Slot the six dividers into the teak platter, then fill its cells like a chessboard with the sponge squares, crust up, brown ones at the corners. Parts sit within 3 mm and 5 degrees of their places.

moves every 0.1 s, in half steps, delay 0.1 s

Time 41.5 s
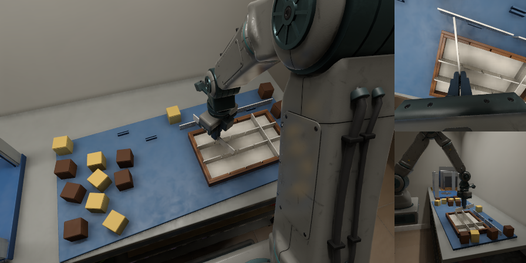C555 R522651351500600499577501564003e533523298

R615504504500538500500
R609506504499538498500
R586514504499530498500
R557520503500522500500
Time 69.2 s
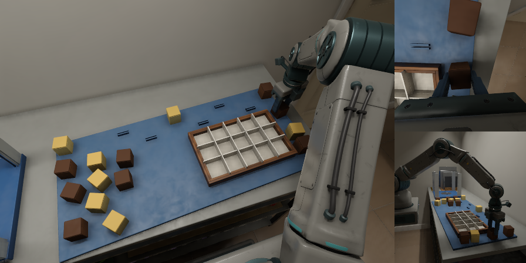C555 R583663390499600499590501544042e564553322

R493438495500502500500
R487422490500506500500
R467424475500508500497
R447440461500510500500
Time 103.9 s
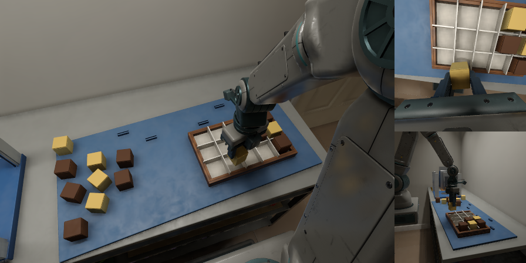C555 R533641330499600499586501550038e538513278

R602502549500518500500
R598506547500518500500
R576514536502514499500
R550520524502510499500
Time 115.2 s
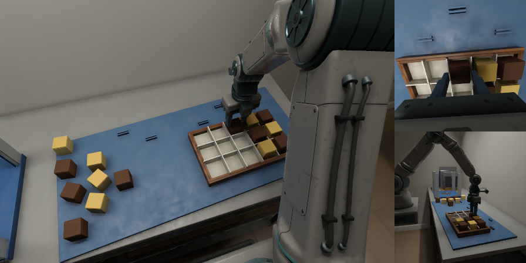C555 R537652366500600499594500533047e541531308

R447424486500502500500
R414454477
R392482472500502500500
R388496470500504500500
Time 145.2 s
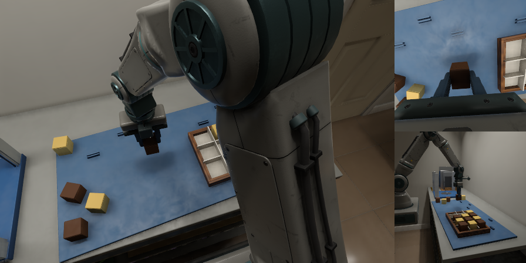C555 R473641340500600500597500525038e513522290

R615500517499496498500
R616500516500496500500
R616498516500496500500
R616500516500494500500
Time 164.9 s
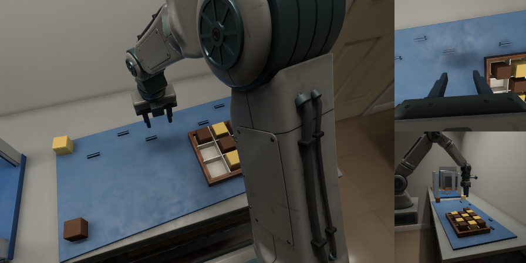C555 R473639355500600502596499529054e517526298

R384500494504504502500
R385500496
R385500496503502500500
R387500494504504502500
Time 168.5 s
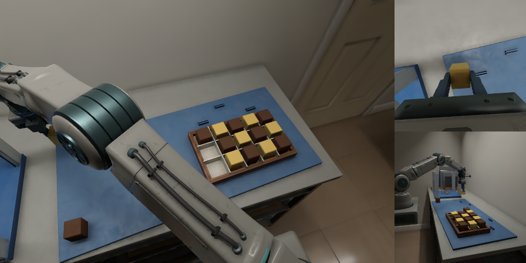C555 R400644351499599511598499521040e470564298

R610490493498496501497
R612498491499496498500
R613500493499496498500
R613500493
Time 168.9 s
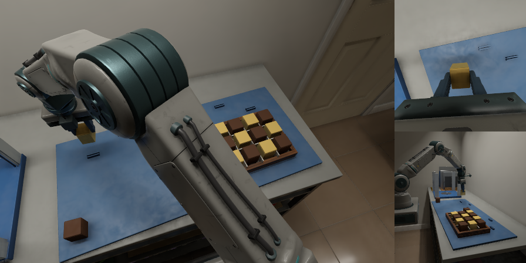C555 R423641349498599510597499523039e485544297

R613500493499496498500
R613498493499496498500
R612498491
R613500493500498500500
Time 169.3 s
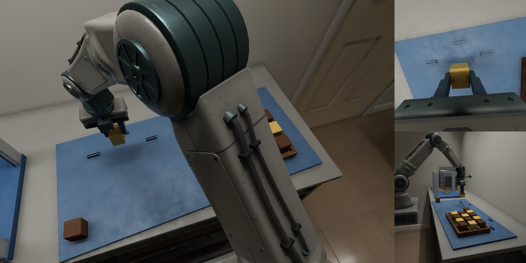C555 R446641348498599510597500526038e499532295

R613500493500496500500
R613500493500496500500
R612498491499496498500
R612498491499496498500
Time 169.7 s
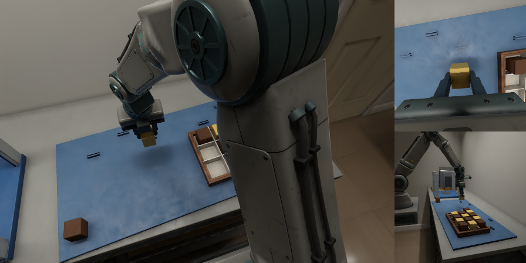C555 R470641346497599510596500528038e512524292

R612500491
R613500493500496500500
R613500493
R612502491499496498500
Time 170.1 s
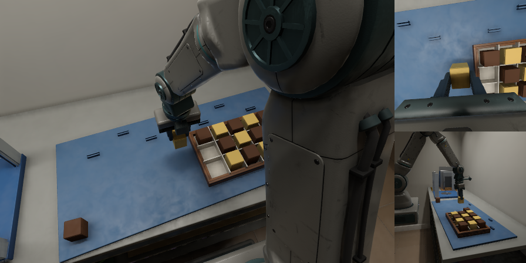C555 R493641345497599510595500531038e524518288

R606508491499496498500
R581514495
R554520497
R526516497
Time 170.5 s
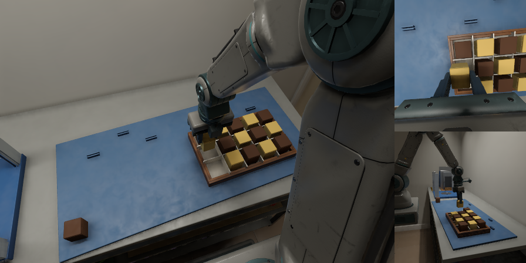C555 R512643343497599509594500533038e533516286

hold
hold
hold
R500518503
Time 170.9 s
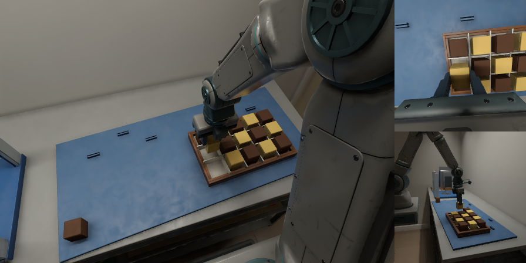C555 R515645343497600509594500533038e535517287

R501540502
R500556500
R500558500500498500500
R500546500
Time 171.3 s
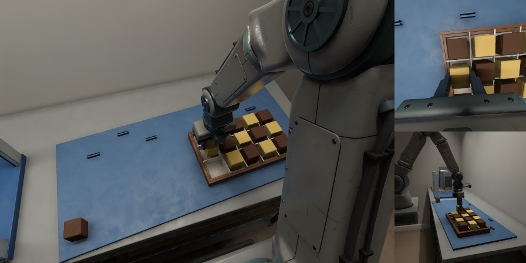C555 R515653343497600509594500533038e533520292

R500530500500500500509
R500514500
hold
hold
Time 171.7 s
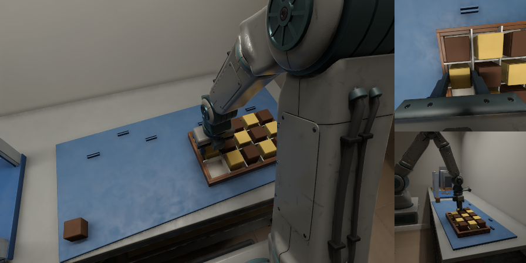C555 R515659343497600509594500533047e532523298

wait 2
R500480500
R500456500
R497426497
R488410492500500500507
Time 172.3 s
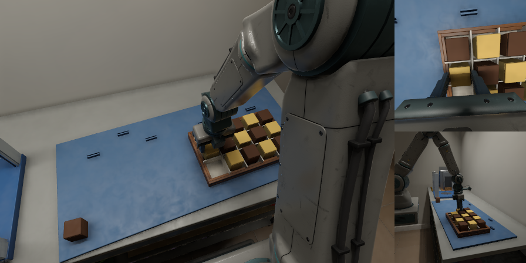C555 R515655343497600509594500533047e533521295

R460422476
R432450458497502500500
R413478447496502498500
R408492444496502498500e471496480
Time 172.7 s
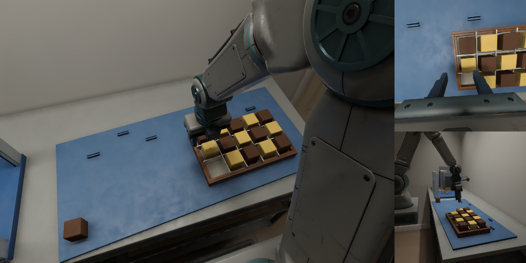C555 R507640338497600509594500533054e532514281

R408500441497502500500
R408500441497502500500
R406500442496502501500
R406500442
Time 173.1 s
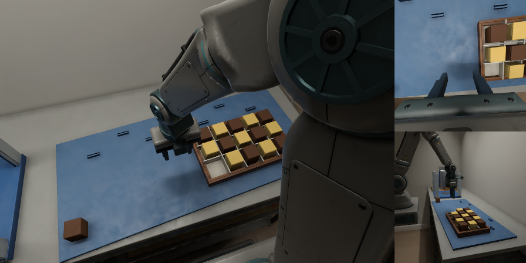C555 R488639326499600507595499531054e525513277

R409500443497502500500
R408500441497502500500
R406502442497502500500
R406500442497502500500
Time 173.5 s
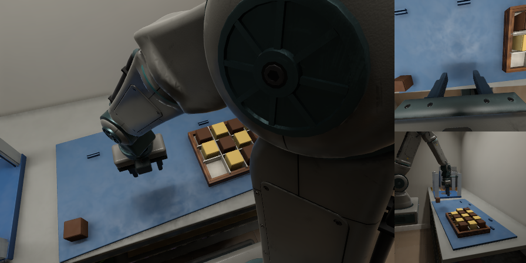C555 R469639314499600505595499530054e516515275

R408500441497502500500
R408500441497502500500
R409502443497502500500
R409502443497502500500
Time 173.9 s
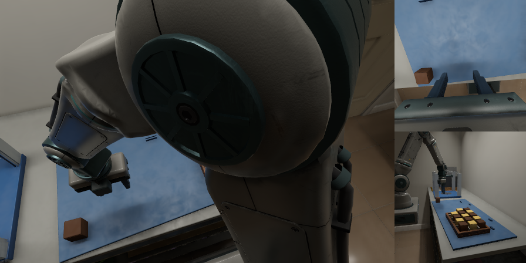C555 R450639302500600503596499528054e506518275

R409508443497502500500
R412518446496502501500
R426544454
R442566464497502500500
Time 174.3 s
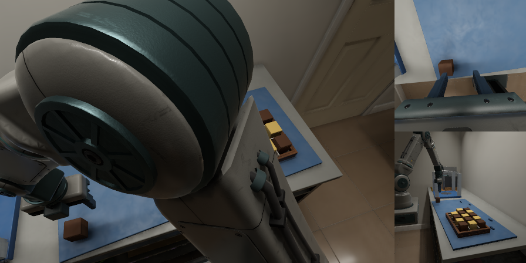C555 R433640291501600502596499527054e494523274

R467568478
R485554491
R499528498
hold
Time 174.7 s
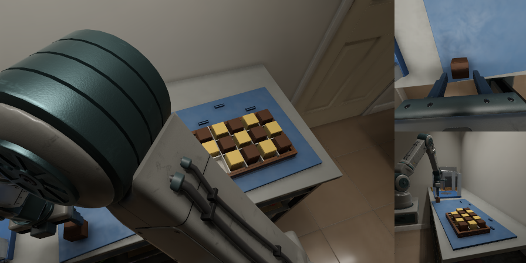C555 R422653285501600500597499526054e482531275

R500500500
hold
R500504500500500500497
R500518500
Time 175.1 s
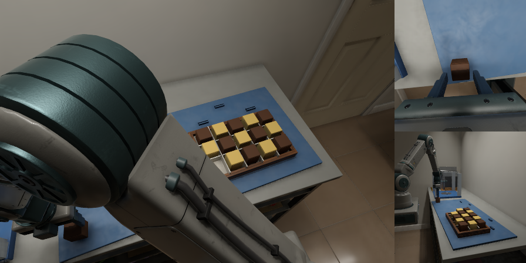C555 R422654285501600500597499526053e482532275

R500534500500502500497
R501540502
R501534502500500500497
R500518500
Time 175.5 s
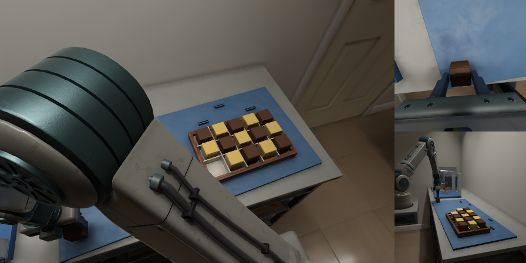C555 R422661285501600500597499525045e479535276

R500506500500500500497
hold
R500500500500500500497
hold
R500500500500500500497
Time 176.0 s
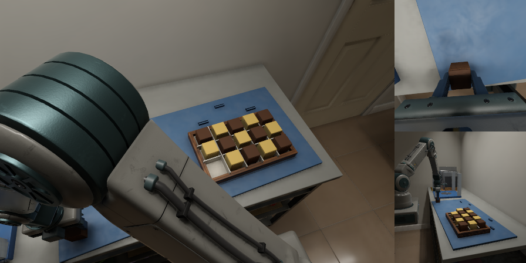C555 R422663285501600500597499525042e477536277

R500496500
R500480500
R503456500500500500497e526478500
R510428502e544462497
R520410509500498500500
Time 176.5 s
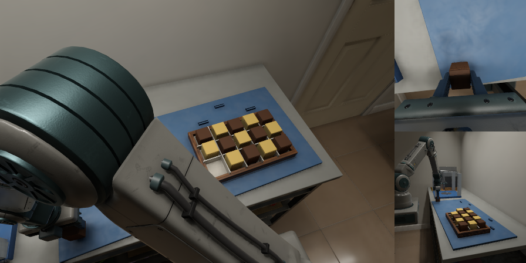C555 R422658285501600500597499525040e480534276

R545418520
R571442533500498500497
R590470540
R595488544500498500500
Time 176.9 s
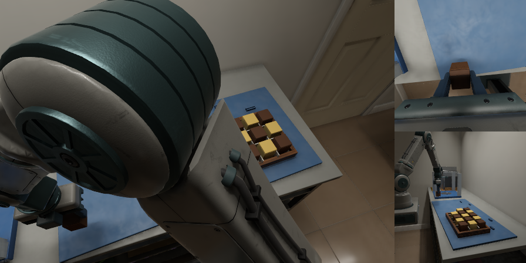C555 R431643289501600500596499526039e493524275

R599500546499498498500
R600500547499496498500
R600500547
R601500544500498500500
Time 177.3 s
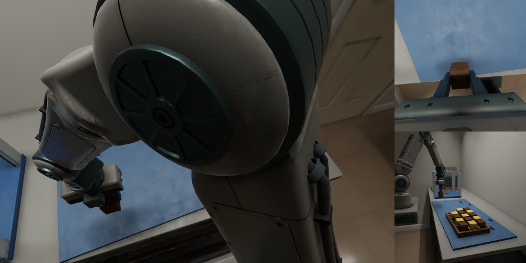C555 R451641298501600500596499528038e506518276

R601500544500498500500
R599500546
R599498546500498500500
R599500546
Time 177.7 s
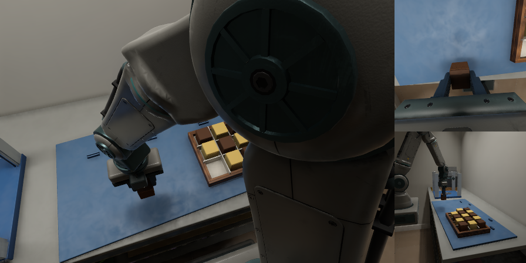C555 R472641308500600499595500530038e517514275

R599500546502498499500
R601500544
R599498546500498500500
R599500546500496500500
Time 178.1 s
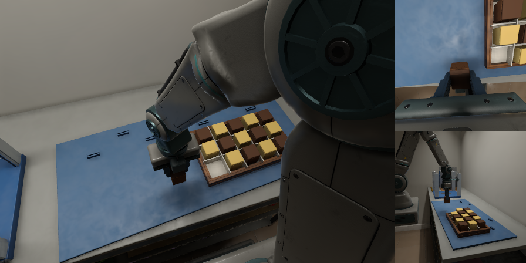C555 R490641316500600500595500531038e526513275

R599504546
R594508542
R573514533
R549518522499498498500
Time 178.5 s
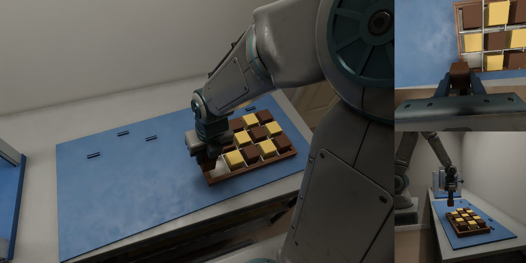C555 R513642326500600499594501533038e534513278

R523514509
hold
R500500500
hold
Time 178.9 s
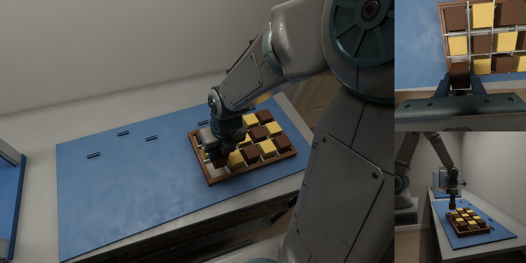C555 R520645329500600499594500534038e536514282

R500502500
R500520500
R500538500
R500554500
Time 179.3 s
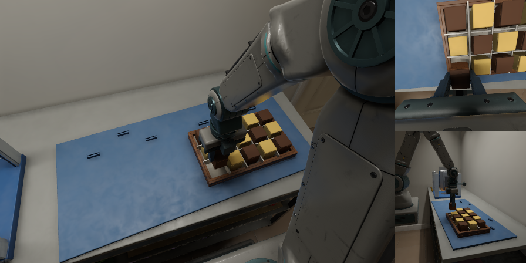C555 R520645329500600499594500534038e535515283

R500558500
R500546500
R500530500502500499509
R500514500
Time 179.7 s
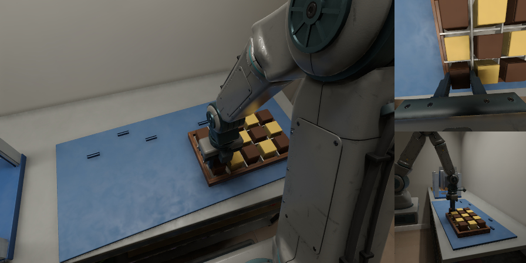C555 R520657329500600499594500534038e534520293

hold
hold
hold
hold
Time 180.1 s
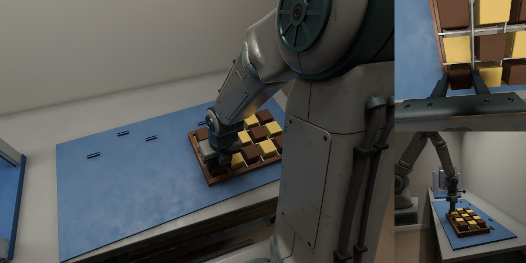C555 R520659329501600499594500534047e532521294

R500478500
R500452500
R500422500
R501402502500500500540
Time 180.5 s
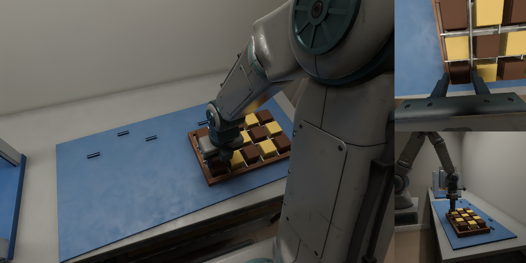C555 R520653329501600499594499534047e534519290

R505390506500500500540
R510388510498500501540
R518390519498500501531
R530400530
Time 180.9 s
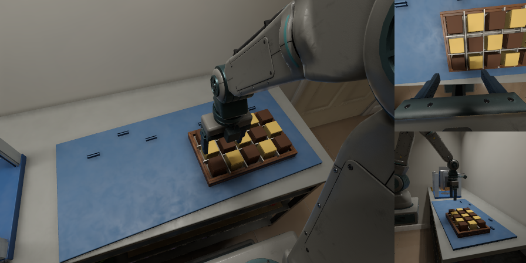C555 R521630331500600500594500534102e537511272

R548432549
R562468566
R558498561
R544510544
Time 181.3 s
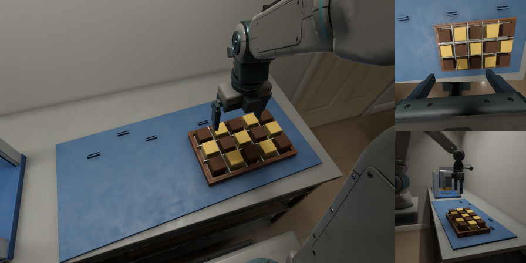C555 R531618342500600499594500534110e539510268

R522510521
hold
R501500502
hold
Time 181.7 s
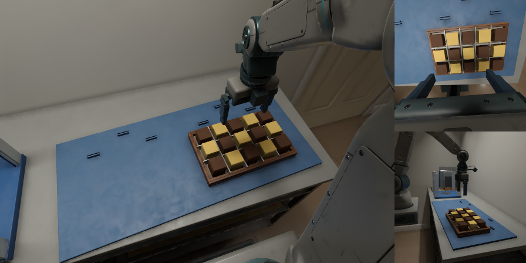C555 R535619346500600499594500534110e540511274

hold
hold
hold
hold
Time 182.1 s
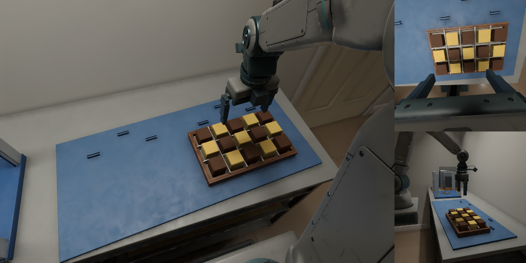C555 R535619346500600499594500534110e540511274

hold
hold
hold
hold
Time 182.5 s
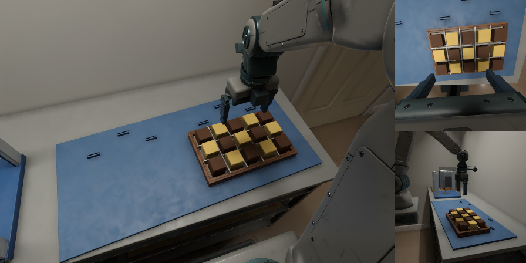C555 R535619346500600499594500534110e540511274

done
